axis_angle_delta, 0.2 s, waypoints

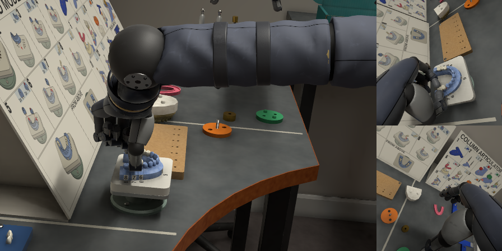R 439 49 241, 0 0 -100, 100 0 0, 96, tips 15 -12 123, 21 106 124, 4 106 125, -13 107 122, -28 104 102. L 543 452 69, 0 -1 -100, -39 92 -1, 0, tips 18 -38 106, 18 -58 107, 7 -45 64, -10 -42 57, -22 -41 52. Camera 361 1225 472, 13 -91 -39, -98 -17 9

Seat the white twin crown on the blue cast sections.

right position: 0.0 0.0 0.0
left position: 0.1 0.0 -0.1; rotation: 0.71 0.11 0.70 1.1; gripper: 0.1; thumb: 0.0 -0.3 -0.1; index: 0.0 0.3 -0.1; middle: 0.0 0.0 0.0; ring: 0.1 0.0 0.0; little: 0.0 0.0 0.0
